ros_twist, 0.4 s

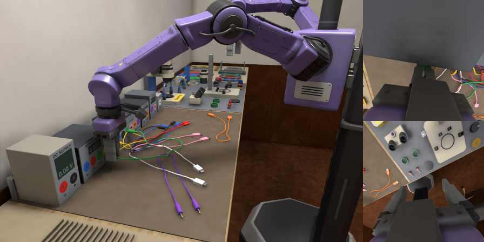R 447 -142 260, 0 0 -100, 0 -100 0, 94. L 482 648 49, 3 1 -100, 31 -95 0, 10. Base. Camera -35 1086 412, 50 -78 -37, -84 -54 0

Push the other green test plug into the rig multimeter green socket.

right_twist: {linear: {x: 0.000, y: 0.000, z: 0.000}, angular: {x: 0.00, y: 0.00, z: 0.00}}
right_gripper: {position: 0.094}
left_twist: {linear: {x: 0.029, y: 0.008, z: 0.001}, angular: {x: 0.00, y: 0.00, z: 0.00}}
left_gripper: {position: 0.000}
cmd_vel: {linear: {x: 0.000, y: 0.000}, angular: {z: 0.000}}
